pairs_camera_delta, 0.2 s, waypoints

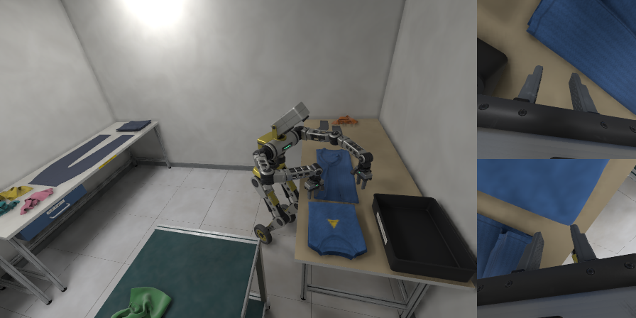R 473 236 1422, 8 83 55, -90 29 -31, 42. L 794 169 1447, 14 84 52, -12 -51 85, 42. Base. Camera 1913, -13 -83 -54

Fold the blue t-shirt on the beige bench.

R: position x=+10 y=-9 z=+12 rotation rx=-1.1 ry=-7.2 rz=-5.3 | L: position x=-8 y=+5 z=-2 rotation rx=+0.5 ry=+3.3 rz=+2.2 | base forward=+0 left=+0 turn_left=+0.0
